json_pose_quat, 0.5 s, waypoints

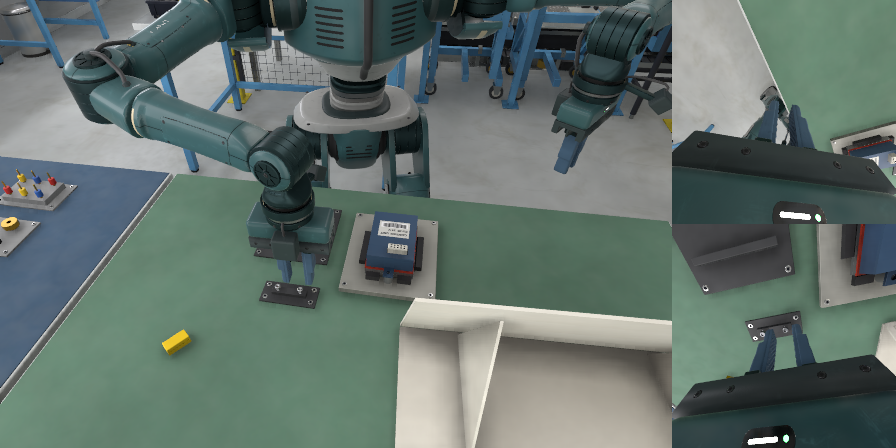R 480 -140 899, 1 0 -100, 23 97 0, 24. L 335 315 967, 0 0 -100, 64 -77 0, 16. Base. Camera 910 -93 1400, -73 2 -68, 6 100 -3
{"right": {"position": [0.480, -0.140, 0.899], "rotation": [0.004, 0.114, 0.993, 0.000], "gripper": 0.024}, "left": {"position": [0.335, 0.315, 0.967], "rotation": [0.001, 0.940, 0.340, -0.003], "gripper": 0.016}, "base": [0.000, 0.000, 0.000]}

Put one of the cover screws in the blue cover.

{"right": {"position": [0.482, -0.140, 0.877], "rotation": [0.004, 0.126, 0.992, 0.000]}, "left": {"position": [0.334, 0.315, 0.967], "rotation": [-0.001, 0.940, 0.341, -0.002]}}
